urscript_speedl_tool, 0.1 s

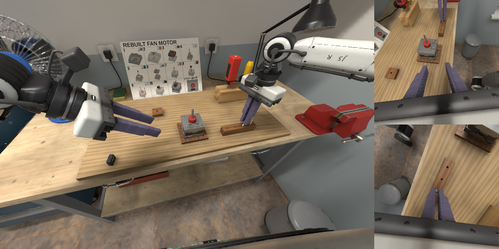R 236 352 365, 0 100 0, -48 0 88, 8. L -101 261 247, 62 71 35, 49 0 -87, 47. Base. Camera 1330, 0 72 69, 100 0 0

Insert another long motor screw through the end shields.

speedl(in_tool([0.001, -0.002, -0.064, 0.00, 0.00, 0.00]), a=5) # right
rq_move(255) # right
speedl(in_tool([0.000, 0.000, 0.000, 0.00, 0.00, 0.00]), a=5) # left
rq_move(161) # left
set_base([0.000, 0.000, 0.00])
